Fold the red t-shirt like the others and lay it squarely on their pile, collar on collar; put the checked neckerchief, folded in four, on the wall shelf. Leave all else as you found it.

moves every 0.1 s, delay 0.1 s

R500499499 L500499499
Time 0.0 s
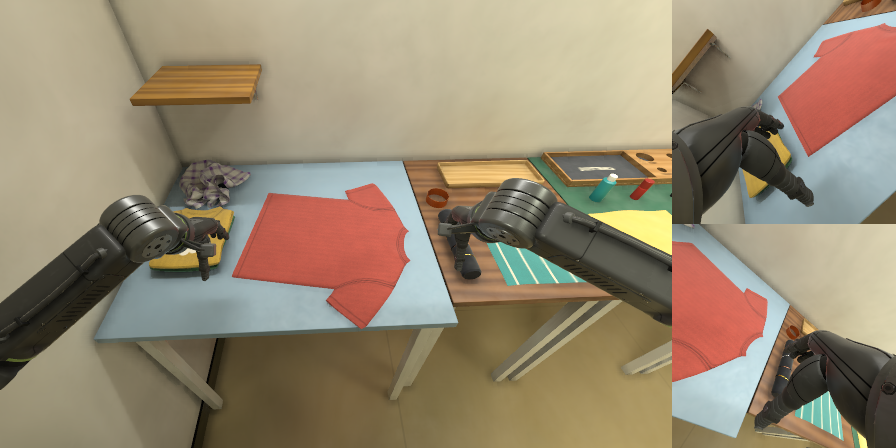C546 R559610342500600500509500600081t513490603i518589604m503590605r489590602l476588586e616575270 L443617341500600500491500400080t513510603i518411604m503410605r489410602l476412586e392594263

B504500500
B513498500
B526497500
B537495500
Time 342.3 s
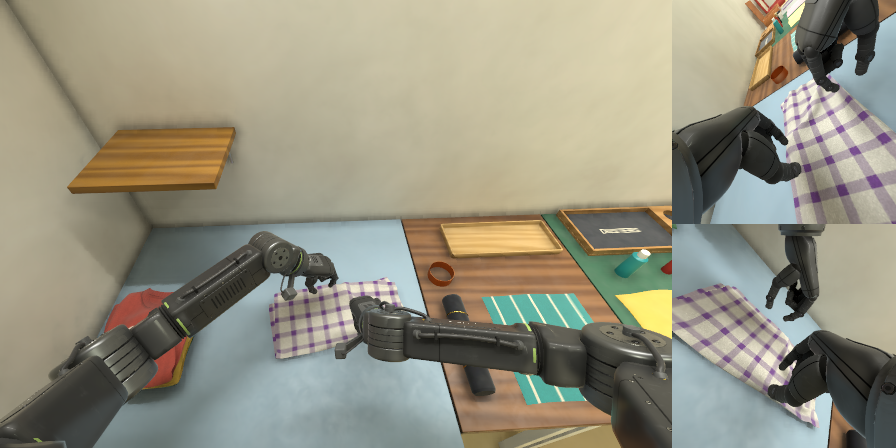C546 R515658324500600502477498597013t513521604i513558606m505537562r492534556l482533551e592597280 L496658348501600501408501461016t513481604i513440605m505464562r491467556l482467550e426608284

R486504500499500500500 L519505504500513501500
R490503500 L515504502500510500500
R494502499 L509502501500506500500
hold
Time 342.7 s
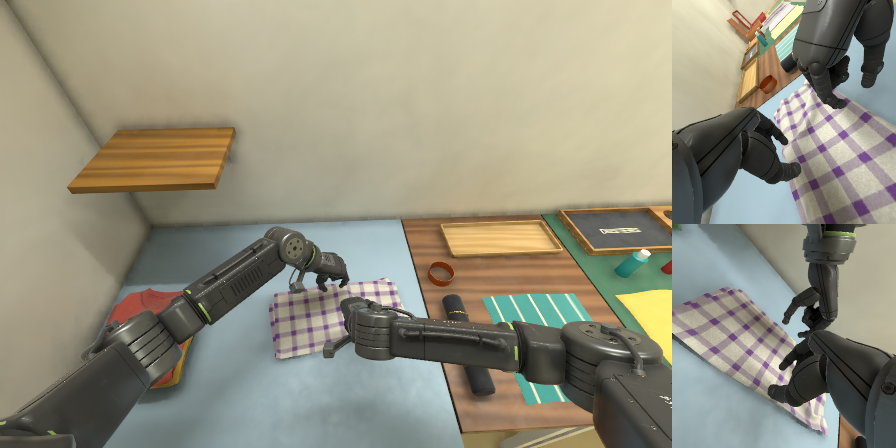C546 R510660324500600500477500597013t513521604i513558606m505537562r492534556l482533551e587598281 L502660350500600500403500475016t513481604i513440605m505464562r491467556l482467550e433607288

R499500499
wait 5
R501499499
hold
hold
hold
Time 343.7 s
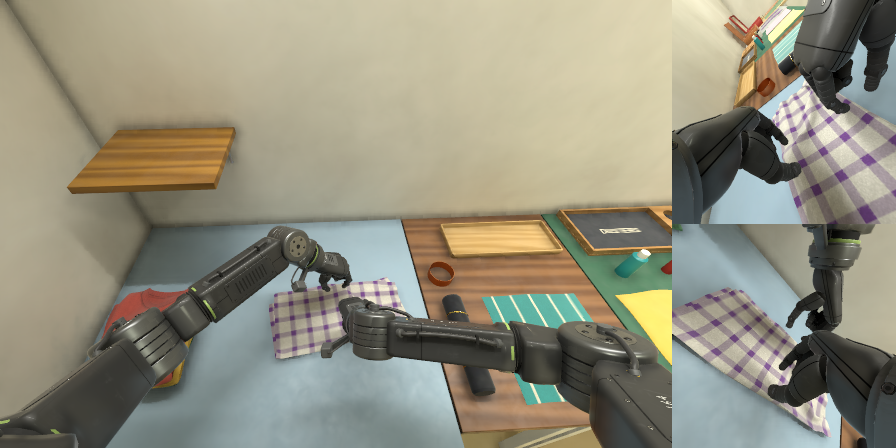C546 R510660324500600500477500597013t513521604i513558606m505537562r492534556l482533551e587599281 L503660350500600500403500477016t513481604i513440605m505464562r491467556l482467550e435607289

R500502499 L500502499
R500506499e498499502 L500506499
R500509499 L500509499
R501511499 L500511499
R501513499501500500500 L500513499
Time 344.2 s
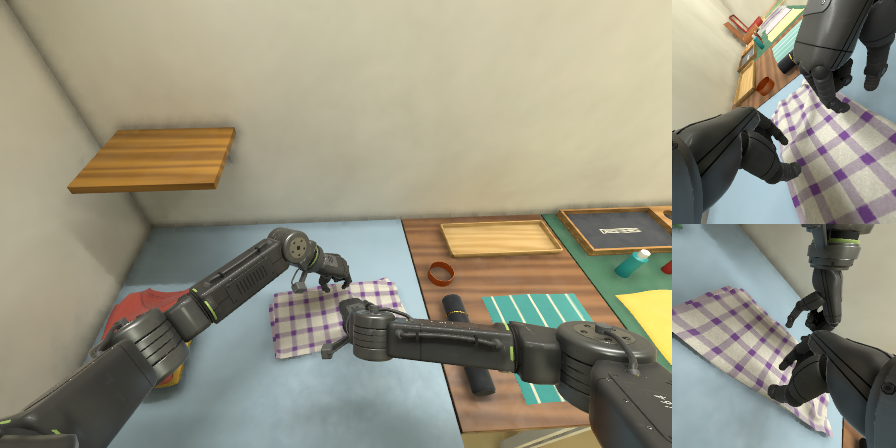C546 R510662324500600500477500597013t513521604i513558606m505537562r492534556l482533551e586599281 L503662350500600500403500477016t513481604i513440605m505464562r491467556l482467550e435607289

R501514499 L500515498
R501515499 L500515498
R501515499501500500500 L500515498
R501514499 L500515499
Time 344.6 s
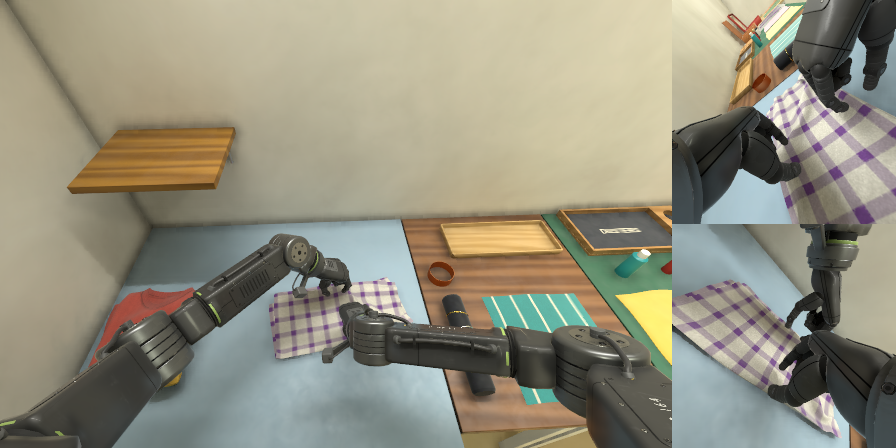C546 R510666324500600501477499597013t513521604i513558606m505537562r492534556l482533551e585600280 L503666350500600500403500477016t513481604i513440605m505464562r491467556l482467550e437608288

R500513499 L501514499
R501512498501500500500 L500513499
R500510499 L500510499
L500506499
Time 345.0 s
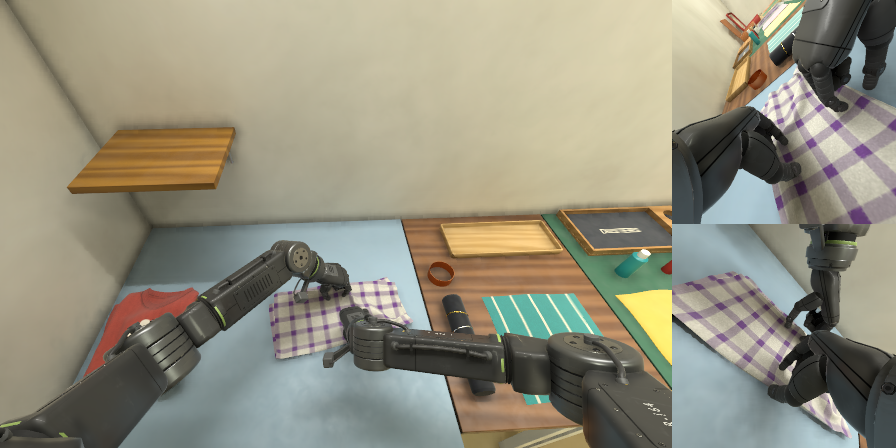C546 R510671324500600502477498597013t513521604i513558606m505537562r492534556l482533551e584602279 L503671350500600500403500477016t513481604i513440605m505464562r491467556l482467550e439609288

R500503499
L500501499
hold
hold
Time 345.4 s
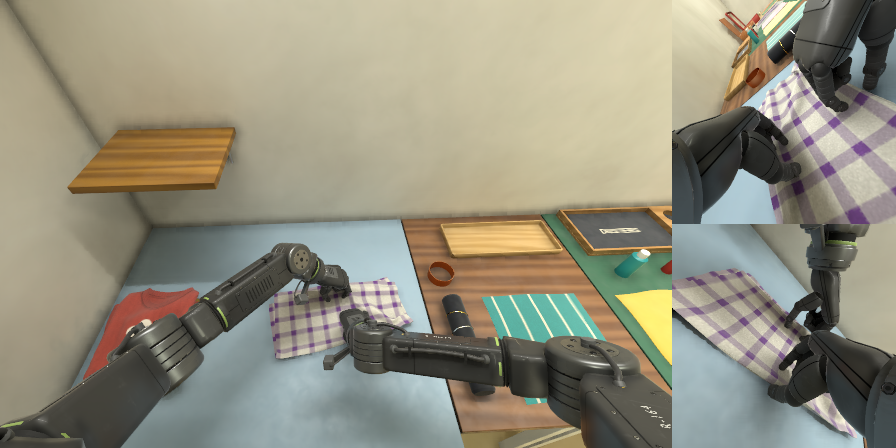C546 R510673324500600502477498597013t513521604i513558606m505537562r492534556l482533551e584603279 L503673350500600500403500477017t513481604i513440605m505464562r491467556l482467550e440609288

Rt500502500i500498500 Lt500496500i500503500
Rt500506500i500494500 Lt501489498i501510498m500500498r500500498l500500498
Lt501481495i502517495m500500497l501500498
R500499499t500505500i500493500 Lt502479494i503519494r500500497
Rt500504500i501493500 Lm500500497l501499498
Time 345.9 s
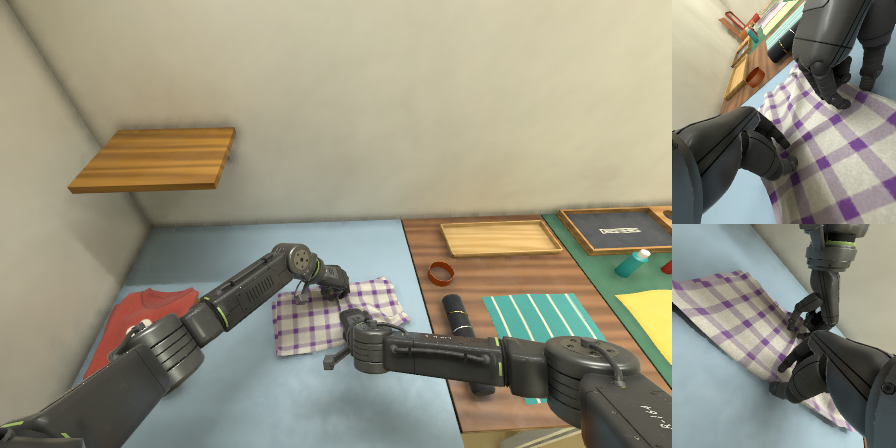C546 R510673324500600502477498597006t513526605i513554606m505537562r492534556l482533551e584603278 L503673350500600500403500477000t514470602i514451602m505464560r491467554l482467548e440609288

Rt500504500i501492499 L500500499t501488496i501510497m500500497r500500498
Rt500504500i501492499 Li501509497r500500498l501500498
Rt500505500i501493499 Lt501488495i501510496m500500497r500500498l500500498
Rt500505500 Li502511496r500500498
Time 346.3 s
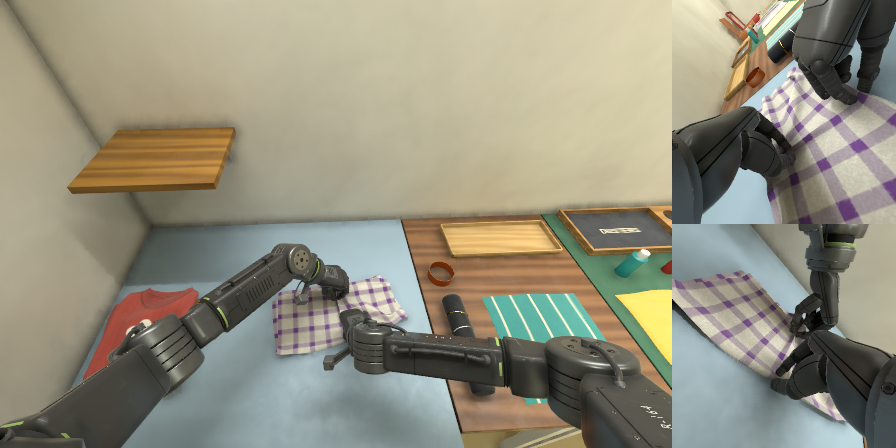C546 R510673324500600502477498597000t513530605i514546606m505537562r492534556l482533551e584603278 L503673350500600500403500477000t514466602i515454602m505464557r492467552l483467546e440609288

Rt500506500i501494499 Lt501487495m500500497r500500498l500500498
Rt500507499i501494498 Lr500499498
Rt499508499i500495499 Li500512495m500499498r500499498l500499498
Rt500509497i501492497l500500499
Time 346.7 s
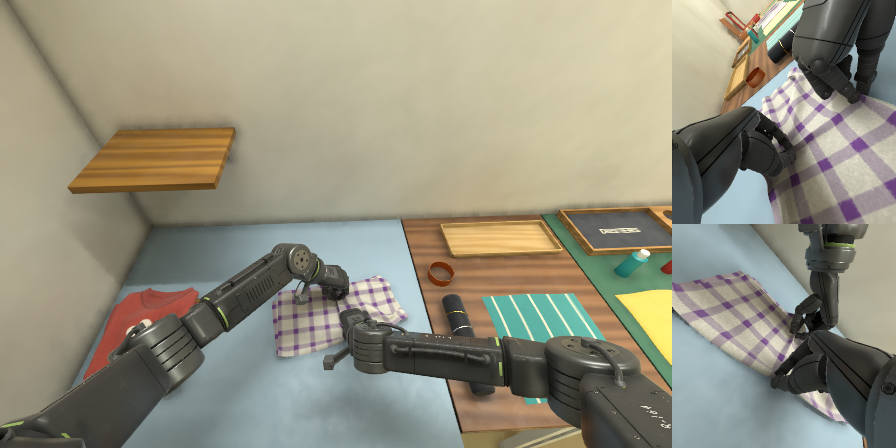C546 R510672324500600502477498597000t513532606i514544606m505537562r492534556l482533551e584603279 L503673350500600500403500477000t515466602i517454603m505464554r492466549l482467544e440609288

Rt501518494i502484494m500500498r500500498l500500498 Lt500486495r500499499
Rt503524489i505476488m500500497l501500498 Lt501486494i502513494r500499499l500499499
Rt503525489i504475488r500500497l501500498 Lm500499500
Rm500500497l501501498 Lt501486494r500499499
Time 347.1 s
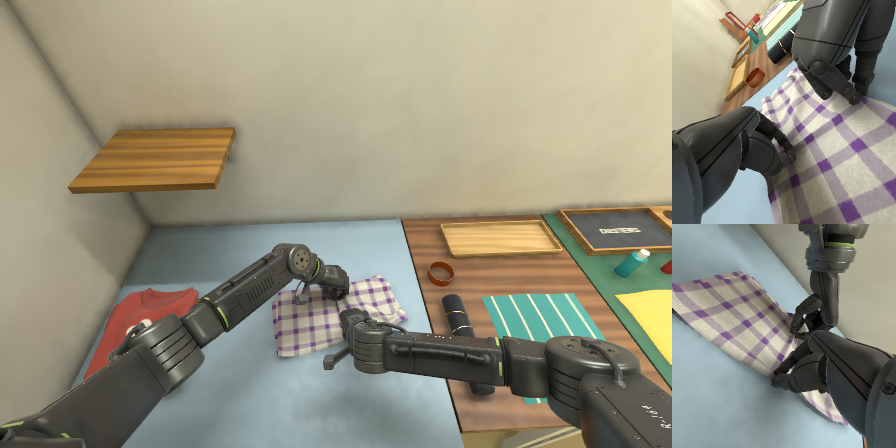C546 R510672324500600502477498597000t512534605i515544606m505537560r492534554l482533549e584603279 L503673350500600500403500477000t515466602i519455603m505463553r492465548l482465543e440609288

Rt503524489m500500497r500500498l501500498 Li495512495
Rr500500498l500500498 Li494510495
Rm500500497r500500498l500500498 Li496512495
Rr500500498l500500498 Lt504485494i503514494
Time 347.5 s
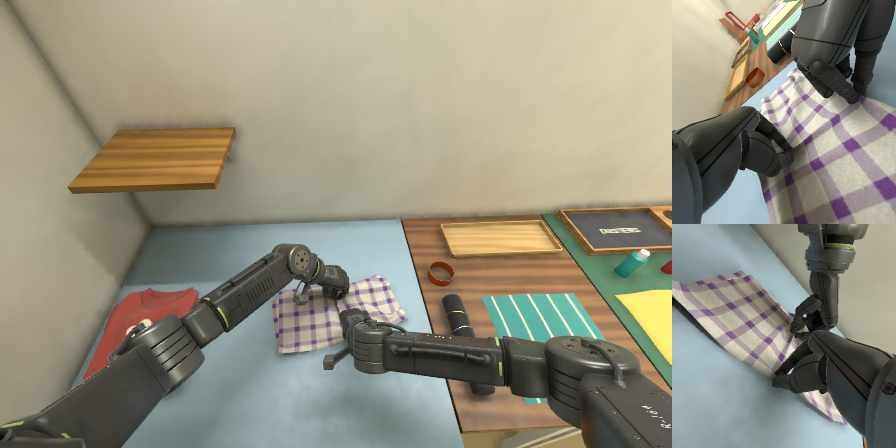C546 R510672324500600502477498597000t511534605i514544606m505537557r492534552l482533546e584603279 L503673350500600500403500477000t510466602i514455603m505462553r492464547l482465542e440609288

R500500498m500500498r500500498
Rm500500498r500500498l500500498 L499500500
R501500498r500501498 L499499499
Rm500501498l500501499
Rl500501499 Li501515493
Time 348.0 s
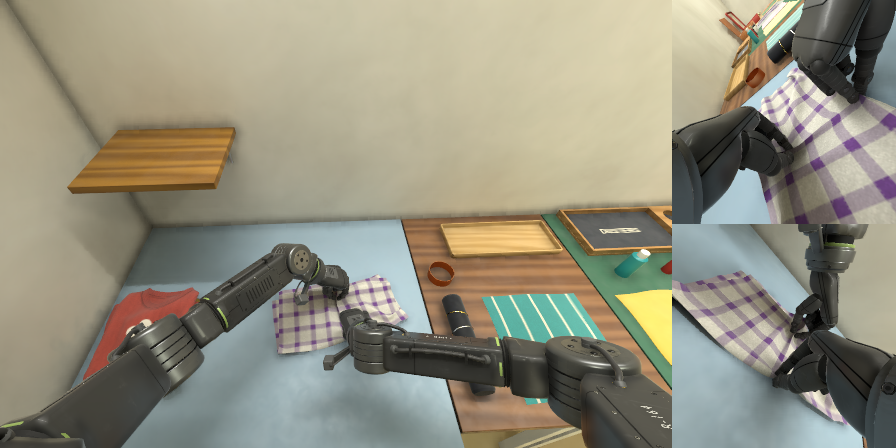C546 R510672324500600502477498597000t511534605i514544606m505537554r492534549l482533544e584603278 L503673350500600500403500477000t511466603i515455604m505462553r492464547l482465542e440609288

R500500498r500501499
Rl500501499 L500499500
R500500498
Rr499501499
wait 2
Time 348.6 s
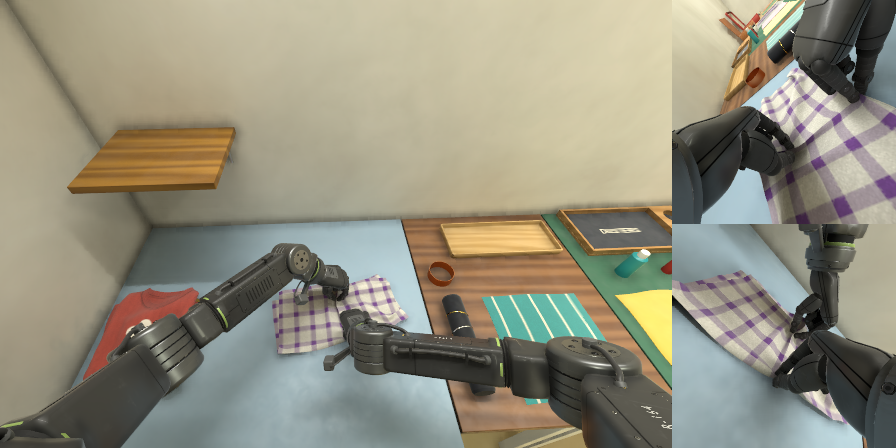C546 R510672324500600502477498597000t511534605i514544606m505538553r491536547l482535543e584603278 L503673350500600500403500477000t513466603i518455604m505462553r492464547l482465542e440609288

R500496498501500500500 L500495499
R500491498 L500490499t502484493
R500485498502500501500 L499485499
R500481498502500501500e506493504 L499481499
R500479498503500501500e507492504 L499478499
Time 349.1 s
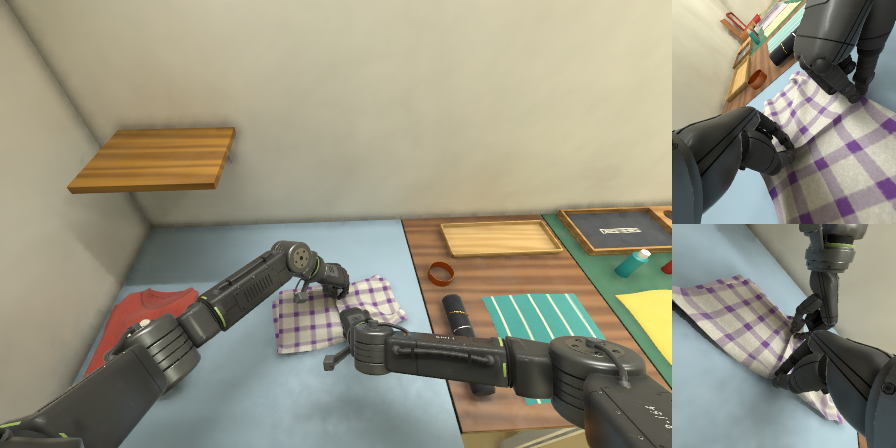C546 R510669323499600504477496597000t511534605i514544606m505538553r491536547l482535543e585603278 L503670350500600500403500477000t513465603i518455604m505462553r492464547l482465542e439609288

R501478498 L500476500
R501477498503500500500 L500475500
R501476498503500500500 L500475500
R500476498503500501500 L499476499
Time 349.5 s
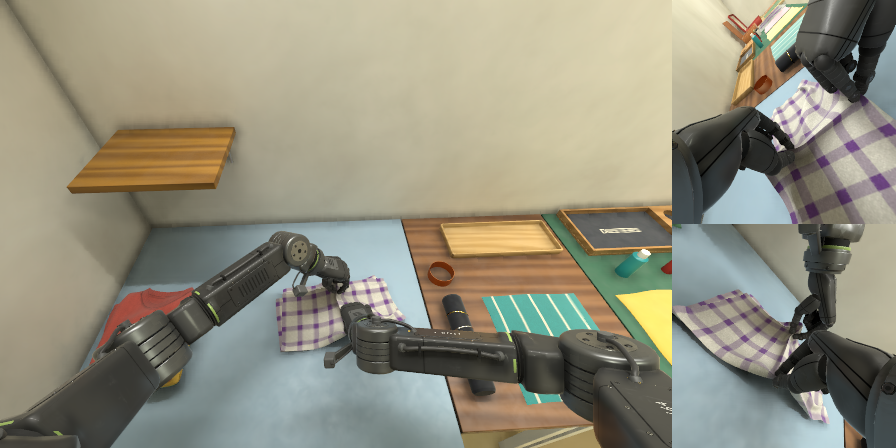C546 R510662323499600507477493597000t511534605i514544606m505538553r491536547l482535543e587600279 L503663350500600500403500477000t513465603i518455604m505462553r492464547l482465542e436608288

R500478498 L499477499
R500481498502500501500 L500479500e494492506
R500484498 L500483500
R500489498 L500488500
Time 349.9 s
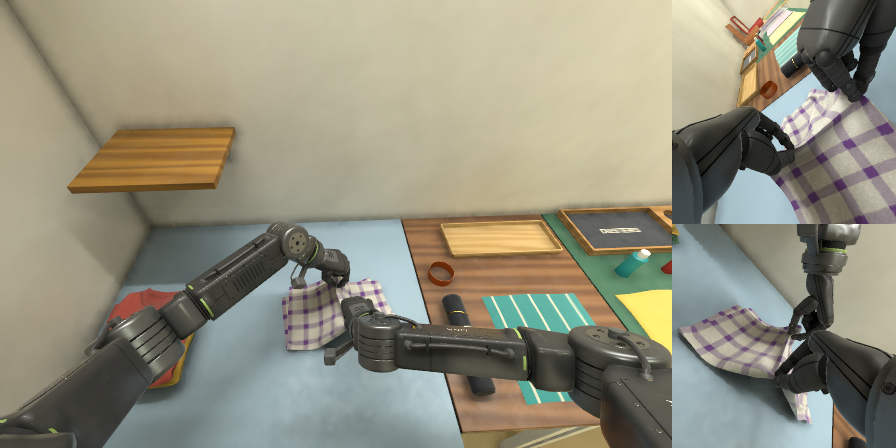C546 R510656323498600509477490597000t511534605i514544606m505538553r491536547l482535543e589598280 L503656350500600500403500477000t513465603i518455604m505462553r492464547l482465542e433606289

hold
hold
hold
hold
hold
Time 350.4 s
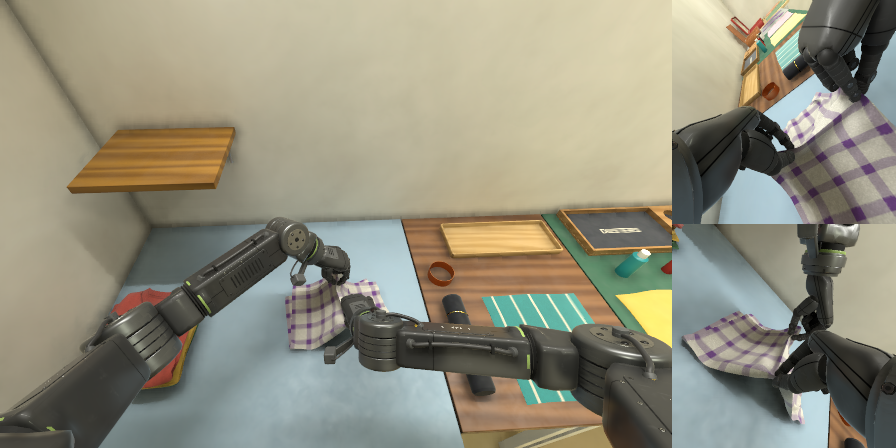C546 R510654323497599510477490597000t511534605i514544606m505538553r491536547l482535543e590598280 L503654350500600500403500477000t513465603i518455604m505462553r492464547l482465542e432605290

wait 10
R500499498 L500498499
R500496499498500499500 L500494499
R500492499495500498500 L499490499
R500488500 L499485500
R500486499e501489508 L499484500
R501484499 L499482500
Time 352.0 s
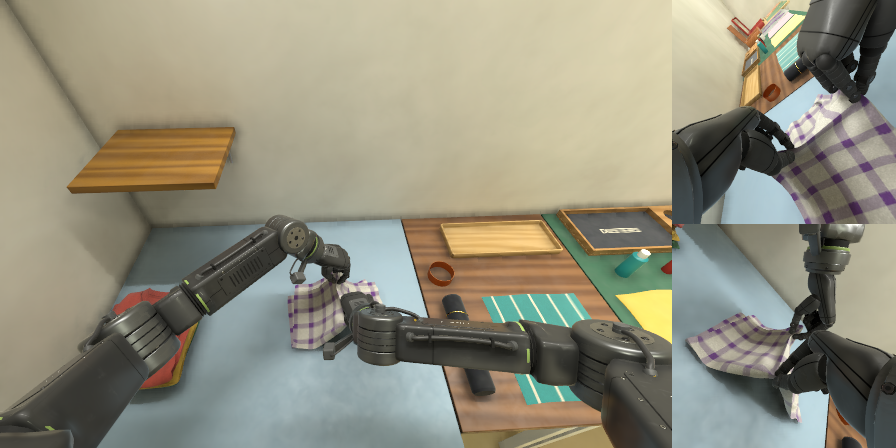C546 R510652323499600507477493597000t511534605i514544606m505538553r491536547l482535543e590596281 L503652350500600500403500477000t513465603i518455604m505462553r492464547l482465542e432604290

R501482499499499499500 L499481500500500499500
R501481499500499499500 L499480500
R501480500500499498500 L499478501501499498500
R501479500500499498500 L499477501
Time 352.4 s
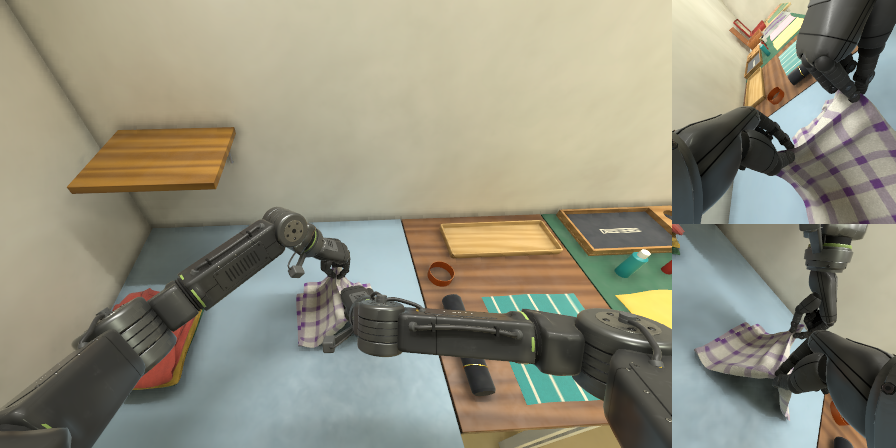C546 R511647323500600506477494597000t511534605i514544606m505538553r491536547l482535543e590593283 L503647350501600500403501477000t513465603i518455604m505462553r492464547l482465542e430603291

R501477501500499498500 L499476501501498498500
R501477501501498498500 L499476501501498498500
R501475501501498498500e501481511 L499475502501498498500
R501475501501498497500e501473515 L499474502501498497500
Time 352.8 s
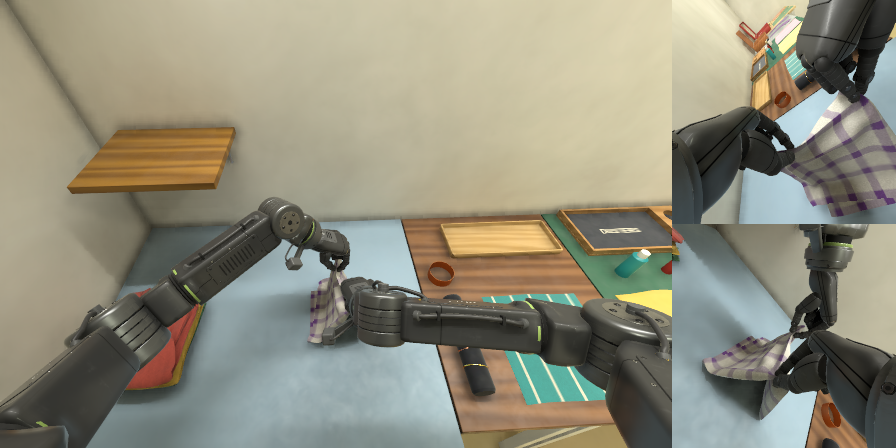C546 R511640324501600506475494597000t511534605i514544606m505538553r491536547l482535543e591590285 L503640350503600501403503475000t513465603i518455604m505462553r492464547l482465542e429601292

R501474502501498497500e500466518 L499473502501498497500
R501474502501497496500e499464518 L498473502501498496500
R502473502501497496500e499462517 L498472503501497496500
R502472503501497496500e498460516 L497471504501496496500
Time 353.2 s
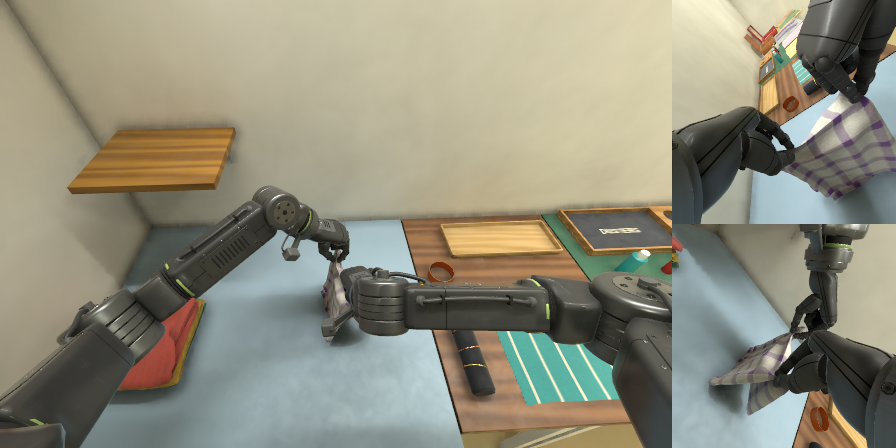C546 R511632325504600508473494596000t511534605i514544606m505538553r491536547l482535543e591581289 L503632351506600502404507473000t513465603i518455604m505462553r492464547l482465542e427600292

R503471505501496495500e498459514 L498470505501495496500
R504471507501495494500e498458512 L498470506502494495500
R505470510502494493500e499456510 L498470508503493493500
R506470513503492492500e498454508 L497470511504490492500
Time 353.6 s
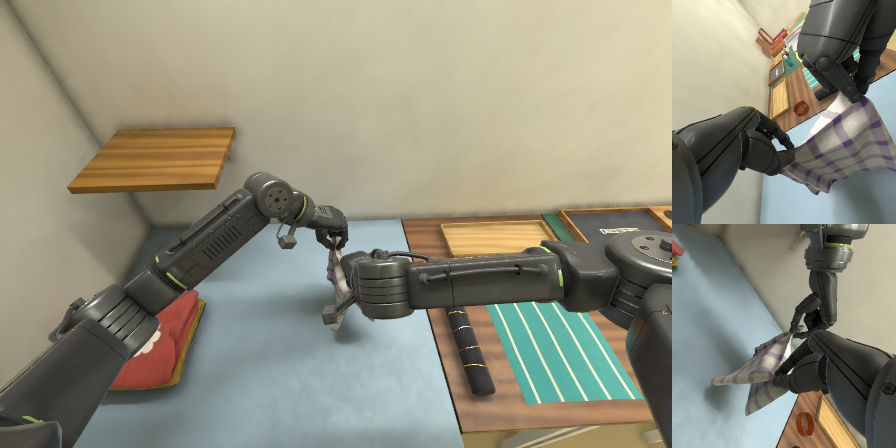C546 R512623327509599510468494595000t511534605i514544606m505538553r491536547l482535543e591569294 L502623353511599504406511468000t513465603i518455604m505462553r492464547l482465542e425598293

R507470516504491491500e497450507 L497469512504488491500
R508470518505490491500e498451503 L496469514504487490500
R509470520506490490500e500458500 L497469515505486490500
R510469522506489490500e501468498 L497469517506485489500
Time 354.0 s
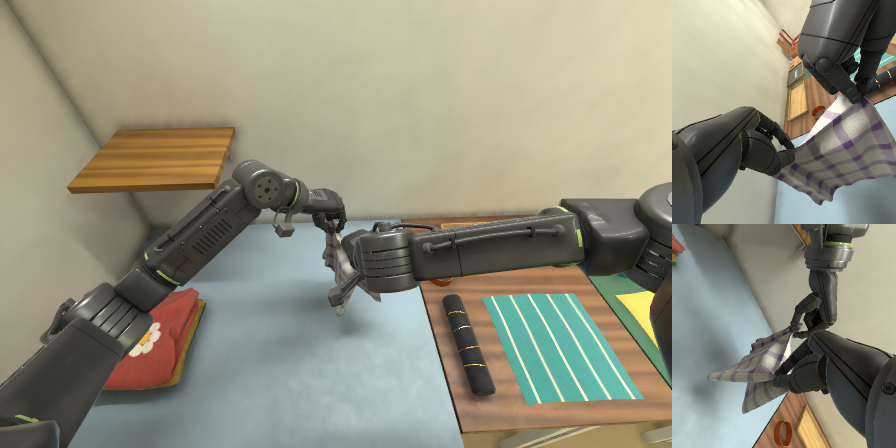C546 R514614332517597515459493591000t511534605i514544606m505538553r491536547l482535543e590553296 L502614357519598509412521458000t513465603i518455604m505462553r492464547l482465542e423597293

R511470524507489490500e504474496 L498470517507484489500
R511470525508489490500 L498470517507484489500
R511471525508489491500 L499471517507484490500
R511471525509489491500 L499470517507484490500
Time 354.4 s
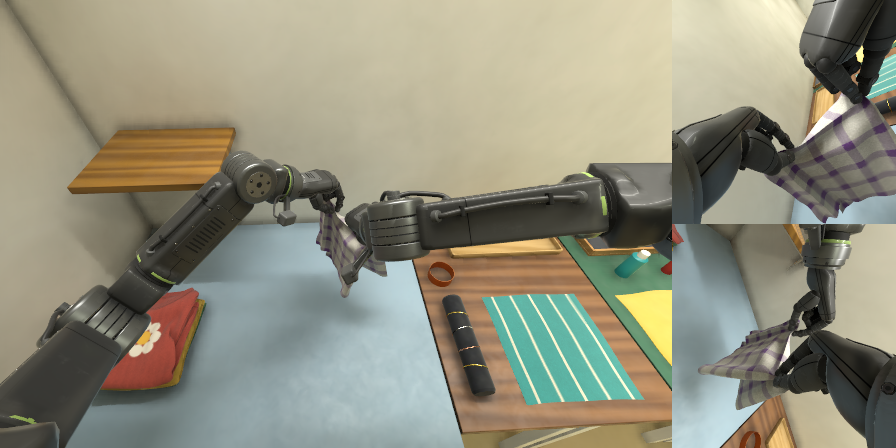C546 R518604340525594524448492585000t511534605i514544606m505538553r491536547l482535543e591544295 L501604363528594520423534446000t513465603i518455604m505462553r492464547l482465542e423598292

R511472525509489492500e508490494 L500471517508485491500
R511472524509490492500 L500472515508486491500
R510473523508490493500 L501473515508487492500
R509473523508490494500 L501474515507487492500
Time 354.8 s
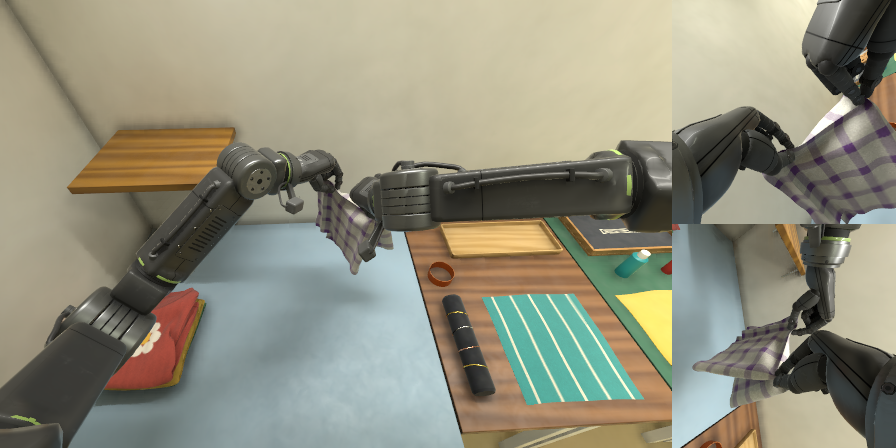C546 R521595349530588536437490577000t511534605i514544606m505538553r491536547l482535543e593539294 L501595369533589532437546437000t513465603i518455604m505462553r492464547l482465542e425599292

R509474523508491494500 L501474515507487493500
R510475524509491495500 L501475515507488493500
R510476524509491495500 L502475515508488494500
R510476524509491496500 L502476515508488494500
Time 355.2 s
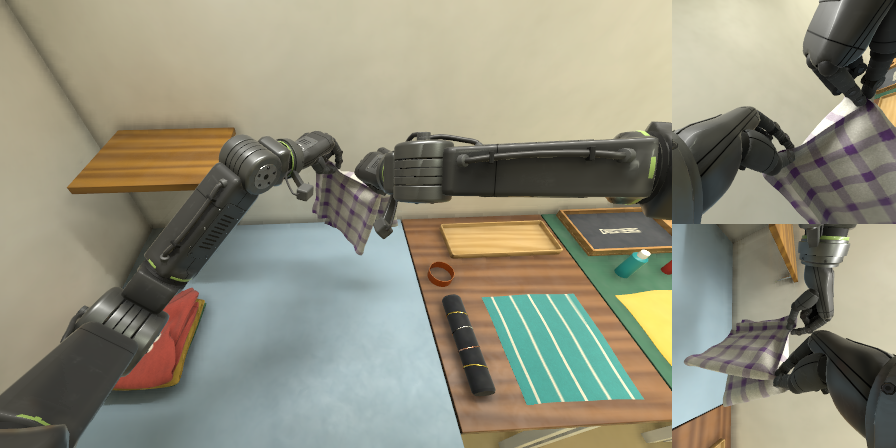C546 R523587357531583546429488569000t511534605i514544606m505538553r491536547l482535543e595536292 L502587374535583543450555433000t513465603i518455604m505462553r492464547l482465542e429600293

R509477523509491496500 L502477515507489495500
R509478523509492496500 L502478514507489495500
R509479523508492497500 L502479514507489495500
R509480522508492497500e501494497 L503480514507490495500
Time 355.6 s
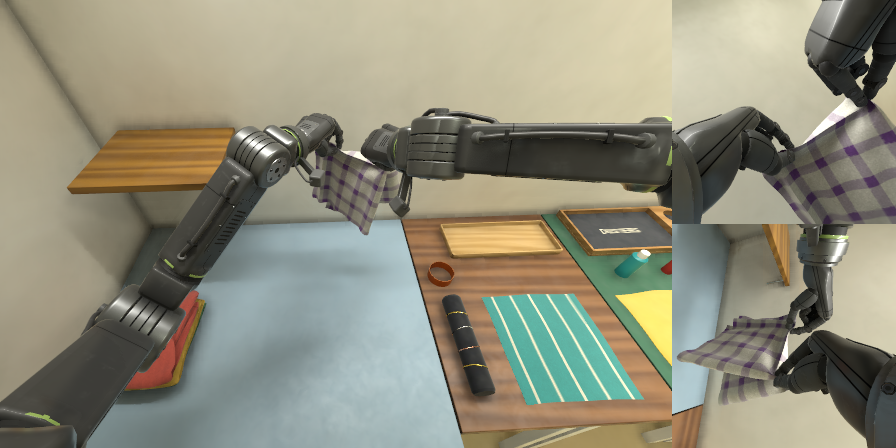C546 R526580365530577557422485561000t511534605i514544606m505538553r491536547l482535543e596534290 L502580380534578553462563432000t513465603i518455604m505462553r492464547l482465542e435600295

R509481522508492497500 L503481514507490496500
R508482521508493497500 L503482513507491496500
R508483520507493498500 L502483512507491496500
R507484518507494498500 L503484511506492497500e515496505
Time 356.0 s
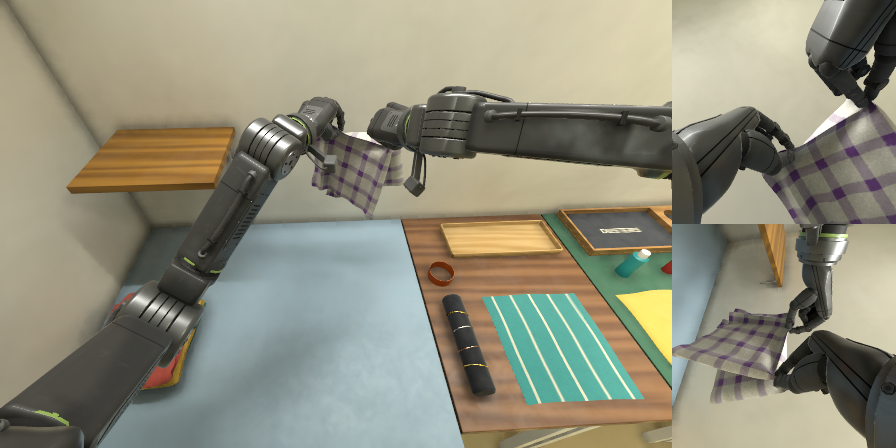C546 R528573372527571565416483552000t510534605i514544606m505538553r491536547l482535543e597532289 L503573385531572562472569433000t513465603i518455604m505462553r492464547l482465542e441600296

R507485517507494499500 L502485510506492497500e512494505
R506486516506495499500 L502486510505493498500e509492506
R505488515506495499500 L502488509505494498500e507493506
R504492510 Le505495505
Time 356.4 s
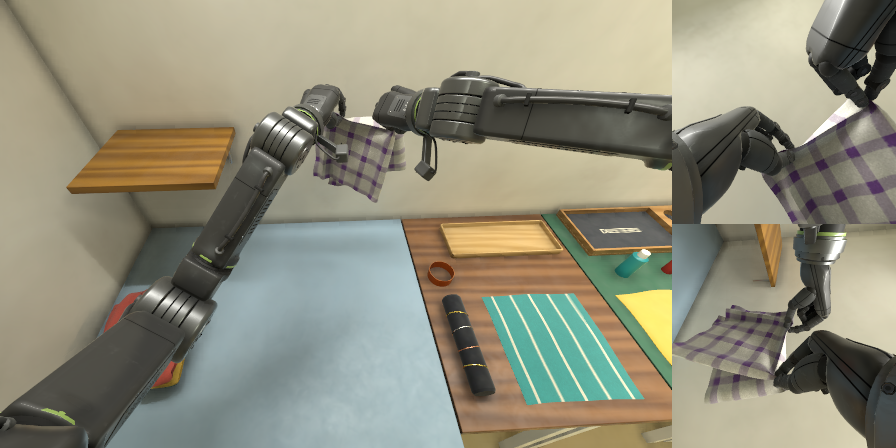C546 R530569378523566571413481545000t510534605i514544606m505538553r491536547l482535543e597531289 L504568389528567569481574436000t513465603i518455604m505462553r492464547l482465542e445599298

L500495502502497499500
hold
R501499500
hold
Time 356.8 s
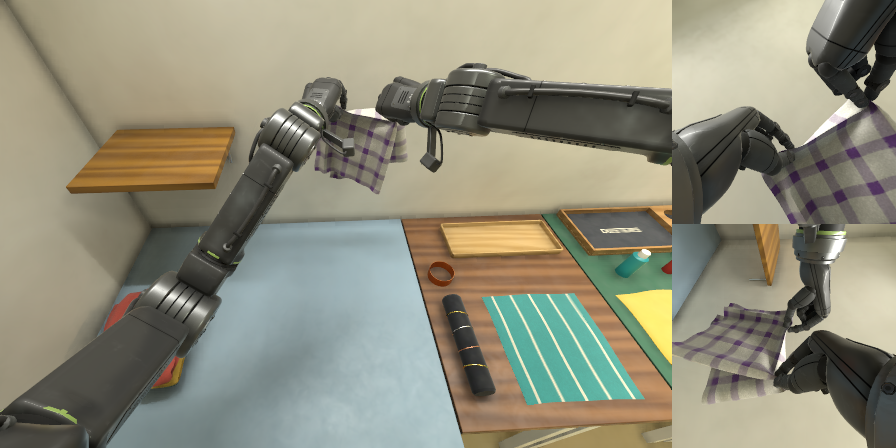C546 R531566381521564574412480542000t510534605i514544606m505538553r491536547l482535543e596531289 L505566391526564572484576437000t513465603i518455604m505462553r492464547l482465542e447598298

L499500499
R500500499
hold
hold
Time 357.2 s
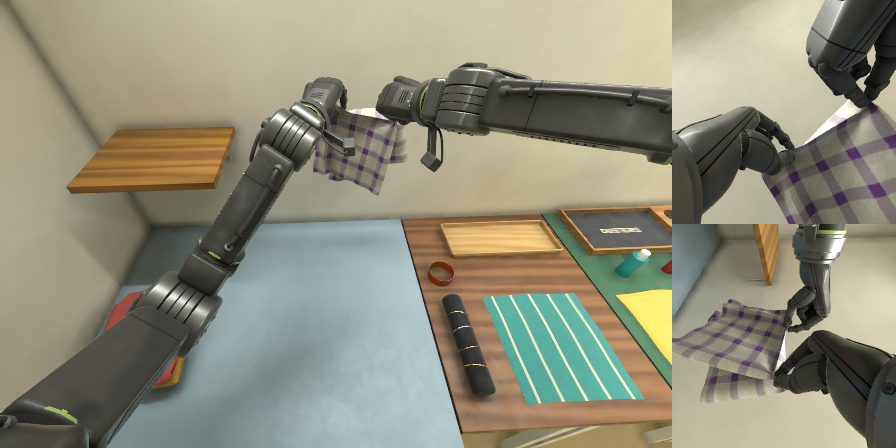C546 R531566381521563574412480542000t510534605i514544606m505538553r491536547l482535543e596531289 L505566391526564572484576437000t513465603i518455604m505462553r492464547l482465542e447598299

hold
hold
hold
hold
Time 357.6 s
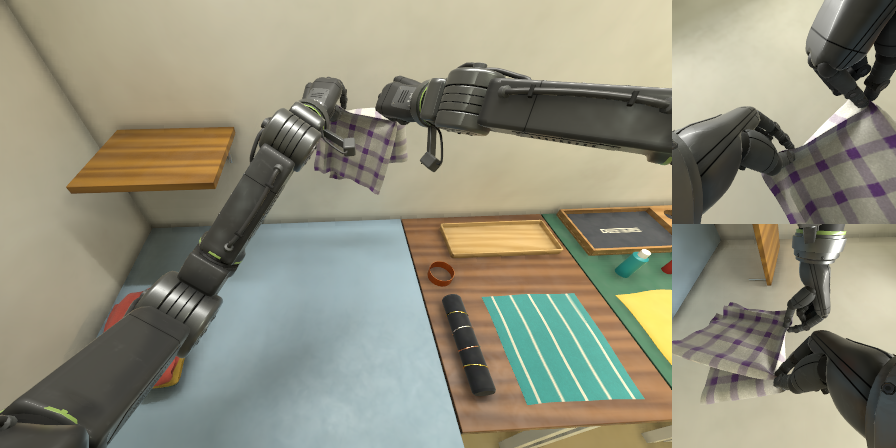C546 R531566381521563574412480542000t510534605i514544606m505538553r491536547l482535543e596531289 L505566391526564572484576437000t513465603i518455604m505462553r492464547l482465542e447598299

hold
hold
hold
hold
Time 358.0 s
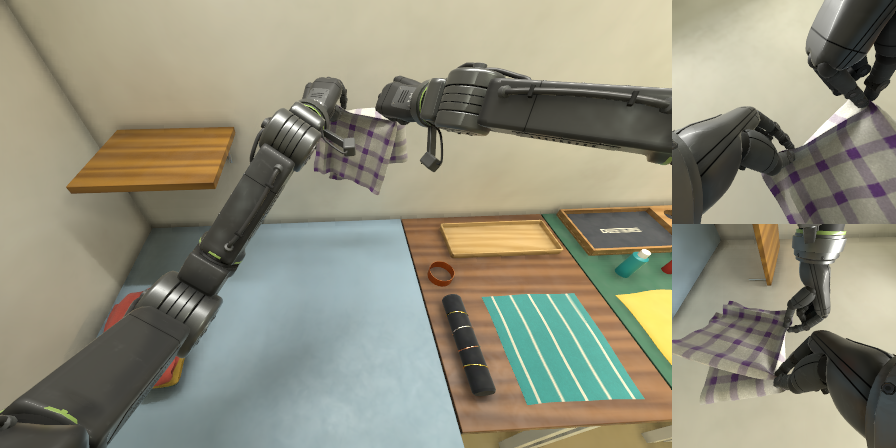C546 R531566381521563574412480542000t510534605i514544606m505538553r491536547l482535543e596531289 L505566391526564572484576437000t513465603i518455604m505462553r492464547l482465542e447598299

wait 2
R501498499e499498501 L499497498e498496501
R501492499e499492501 L499492498e498490501
R501483499e499484501 L499483498e498482501
R500474499e498476501 L499474499e500475501
R500468498e498471501 L499468498e500470502
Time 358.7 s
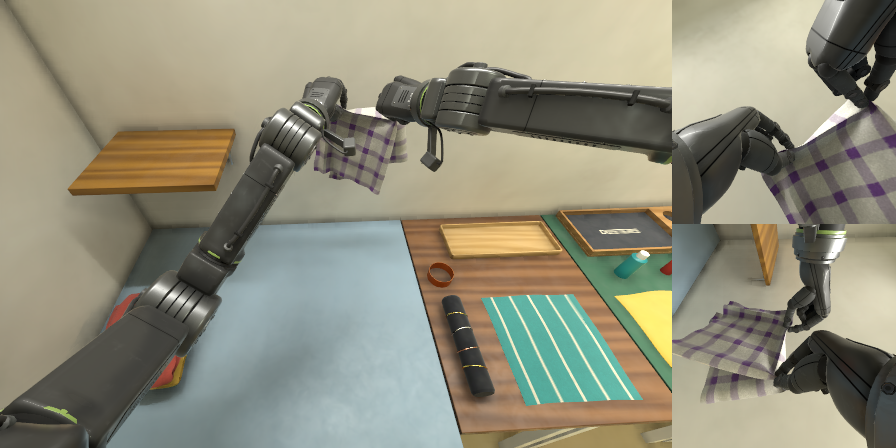C546 R531566381521563574412480542000t510534605i514544606m505538553r491536547l482535543e596530289 L505566391526564572484576437000t513465603i518455604m505462553r492464547l482465542e447598299

R500467498e498470501 L499466498e500469502
R501469499e498471501 L499469498e500470501
R501470499e498472501 L499470499e500470501
R501471499e499473501 L499471499e500471501
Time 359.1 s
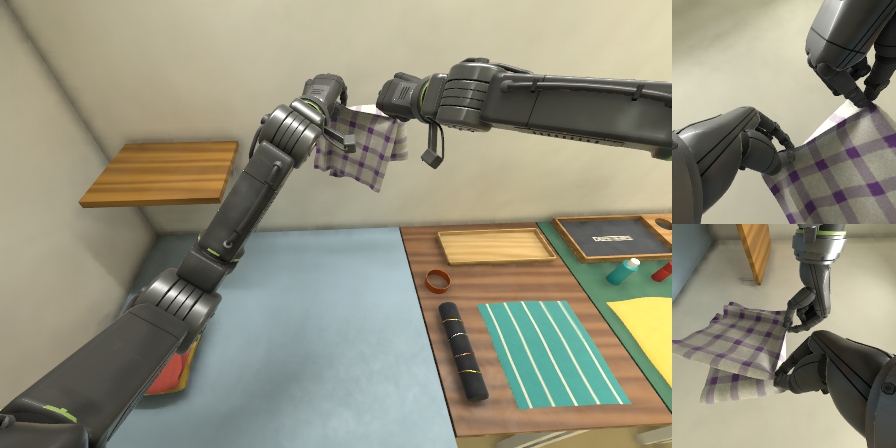C546 R531565381521563574412480542000t510534605i514544606m505538553r491536547l482535543e596530289 L505565391526564572484576437000t513465603i518455604m505462553r492464547l482465542e447597299

R500472499e499474501 L499472499e500472500
R500473499e499474502 L499473498e499472500
R500475499e499475502 L499474498e499473499
R501481499e499479503 L498480498e499476498
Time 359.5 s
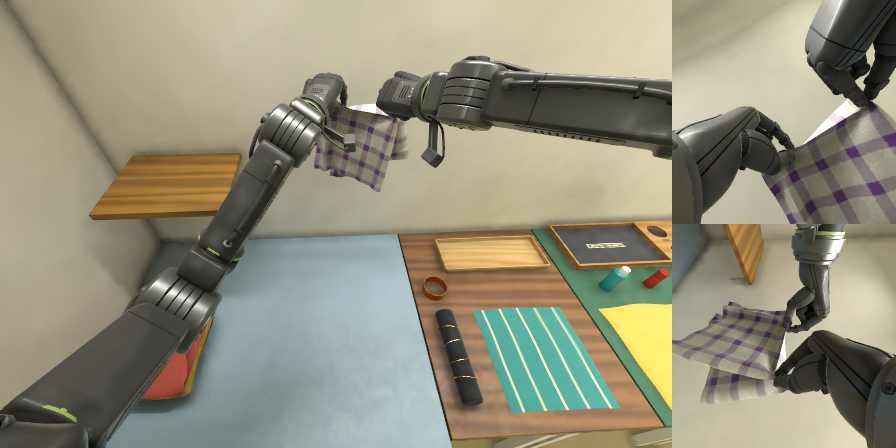C546 R531564381521563574412480542000t510534605i514544606m505538553r491536547l482535543e596529288 L505564391526564572484576437000t513465603i518455604m505462553r492464547l482465542e447597299

hold
L499495499
R500499499
L499499499
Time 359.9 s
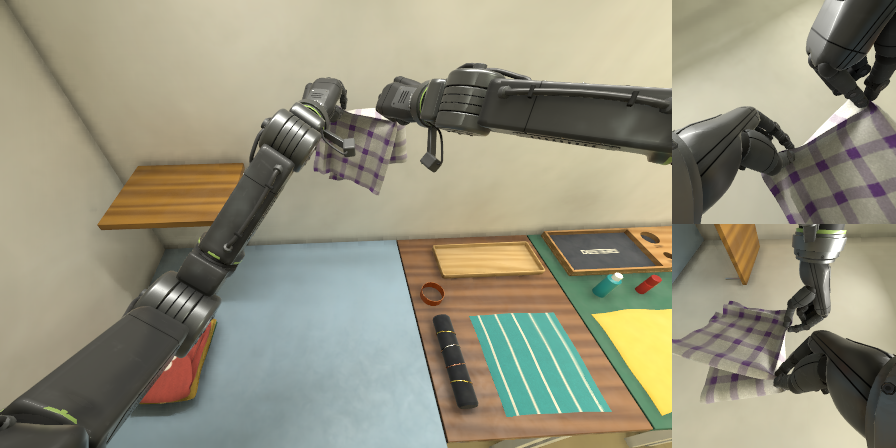C546 R531566381521563574412480542000t510534605i514544606m505538553r491536547l482535543e596531289 L505566391526564572484577438000t513465603i518455604m505462553r492464547l482465542e447598299

hold
hold
hold
B500501502
